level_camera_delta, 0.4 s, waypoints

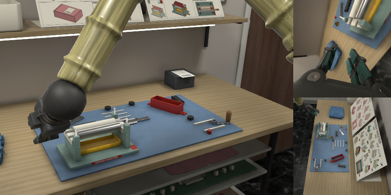R -265 394 757, -45 63 64, 36 78 -51, 38. Base. Camera 562, 1 37 93, 100 -3 0

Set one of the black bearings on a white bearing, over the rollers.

R524503596478502487506
